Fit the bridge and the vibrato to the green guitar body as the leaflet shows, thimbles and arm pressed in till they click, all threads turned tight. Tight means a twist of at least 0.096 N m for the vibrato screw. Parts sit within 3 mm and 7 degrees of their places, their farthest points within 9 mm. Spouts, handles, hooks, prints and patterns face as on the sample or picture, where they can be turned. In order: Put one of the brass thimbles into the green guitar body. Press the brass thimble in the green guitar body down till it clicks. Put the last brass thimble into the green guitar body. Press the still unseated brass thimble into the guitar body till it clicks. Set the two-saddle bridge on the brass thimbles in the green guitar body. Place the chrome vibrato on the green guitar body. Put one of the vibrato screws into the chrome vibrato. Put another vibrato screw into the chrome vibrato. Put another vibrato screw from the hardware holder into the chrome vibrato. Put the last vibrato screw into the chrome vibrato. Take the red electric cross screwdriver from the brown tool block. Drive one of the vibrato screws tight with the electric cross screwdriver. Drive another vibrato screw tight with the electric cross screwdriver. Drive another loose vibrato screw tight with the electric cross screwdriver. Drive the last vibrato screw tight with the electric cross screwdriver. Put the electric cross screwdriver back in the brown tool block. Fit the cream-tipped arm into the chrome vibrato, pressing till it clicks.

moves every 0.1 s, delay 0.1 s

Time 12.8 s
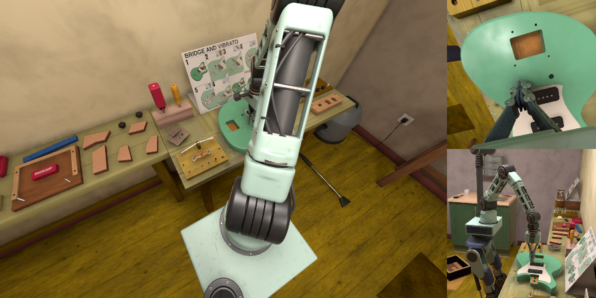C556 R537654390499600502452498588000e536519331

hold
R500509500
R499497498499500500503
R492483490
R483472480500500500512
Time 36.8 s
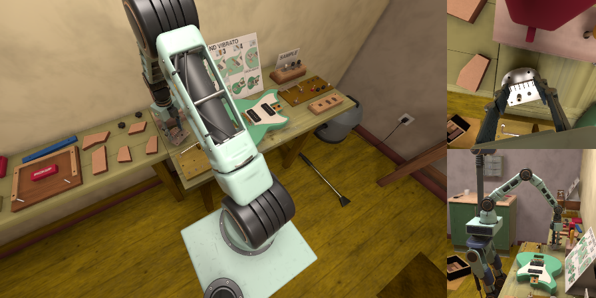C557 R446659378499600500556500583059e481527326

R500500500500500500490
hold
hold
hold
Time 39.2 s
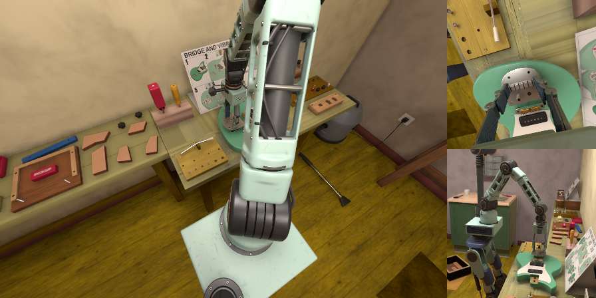C557 R513646385498600500452499588059e526513324

hold
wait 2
R500498500
R500500500
R500502500
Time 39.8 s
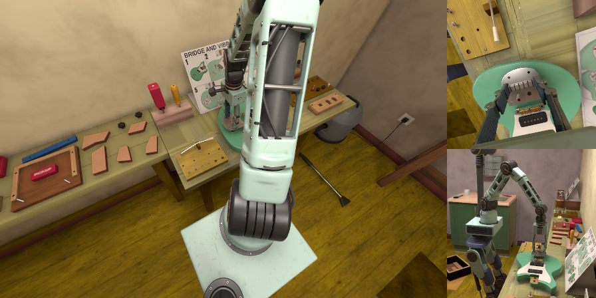C557 R513646386498600500452499588059e526514324

R500503500
R500503500
R500503500e496501502
R500503500
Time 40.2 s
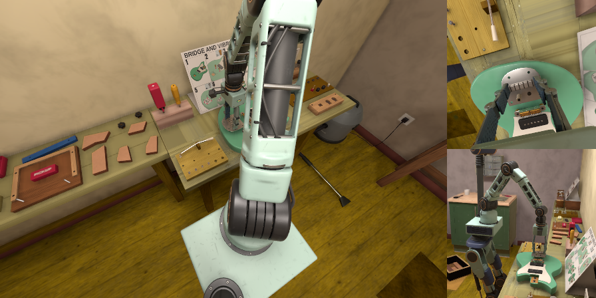C557 R513649386498600500452499588059e525515326

R500503499
R500503499
R500503500
R500503500
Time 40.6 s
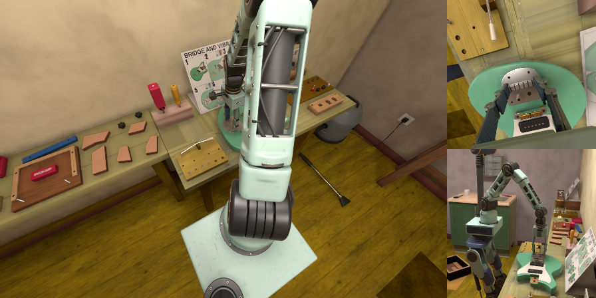C557 R513651386498600500452499588059e525516327

R500504500
R500504499
hold
R500498500
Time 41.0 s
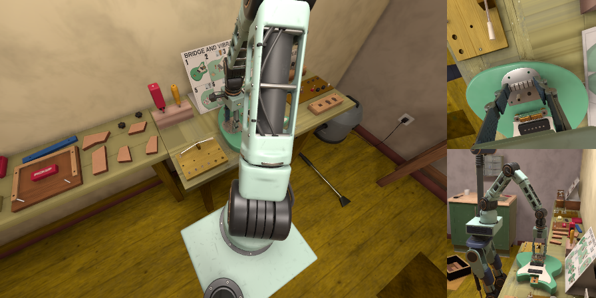C557 R513653386498600500452499588059e525517328

hold
hold
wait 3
R501500500500500500510
R501500500500500500509
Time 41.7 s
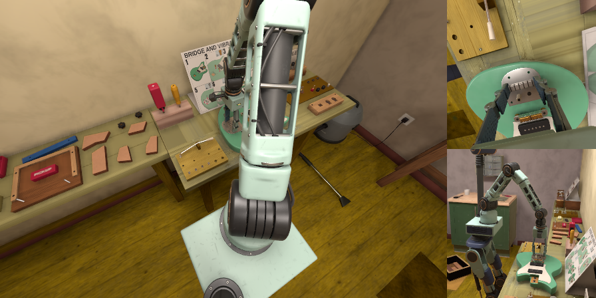C557 R513653386498600500452499588059e525517328

hold
R500500499
hold
hold
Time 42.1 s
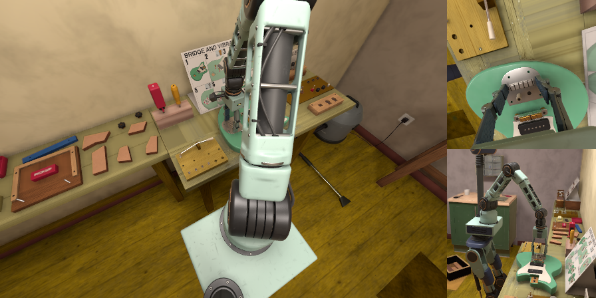C557 R513653386498600500452499588068e525517328

R500488499
R498476496500500500492
R491477483
R484485468500500500485
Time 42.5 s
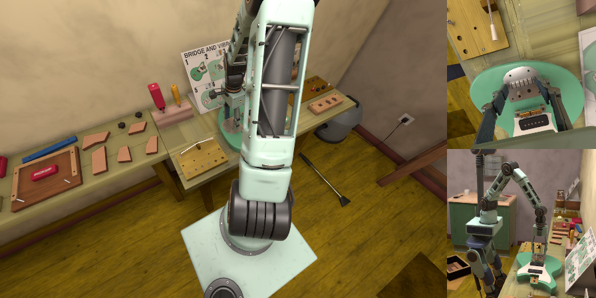C557 R512645383498600500452499588060e524512322

R479494459
R479500457500499500487
R479503456
R479503456499500500488
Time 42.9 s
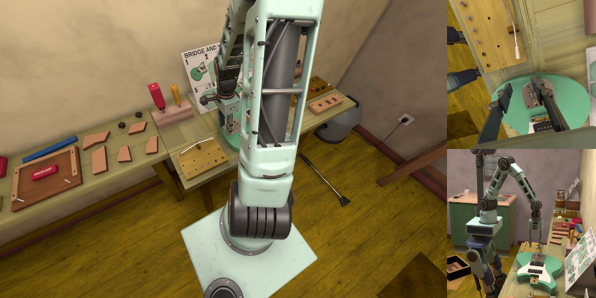C557 R504644367499600501451498587041e520505311

R479503456
R479503456499500500489
R479505458
R480509460
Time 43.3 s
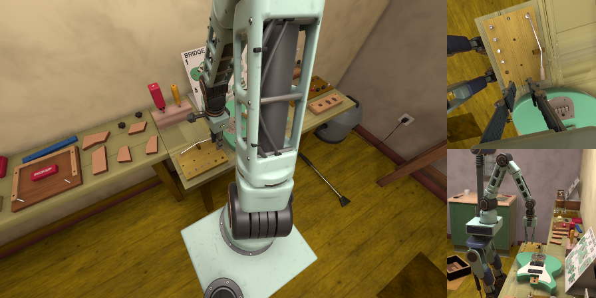C557 R493646345499600501452499588024e515501303

R487516473
R494521486
R498517496
R499508500500500500500
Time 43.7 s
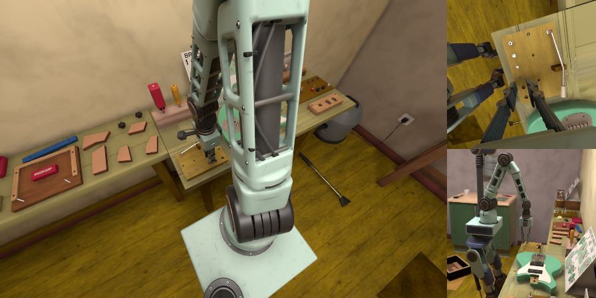C557 R490653337499600500452499588024e511503306

hold
hold
hold
R500509500500500500492
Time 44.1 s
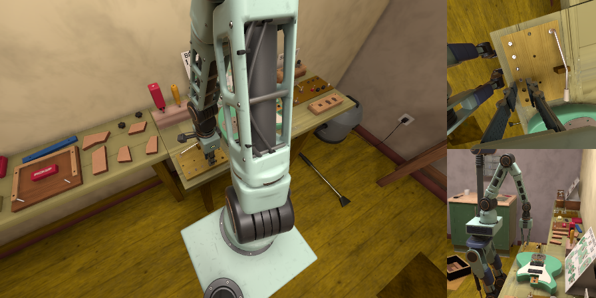C557 R490654337499600501452499588024e510503307

R500516500
R500513500
R500505500
hold
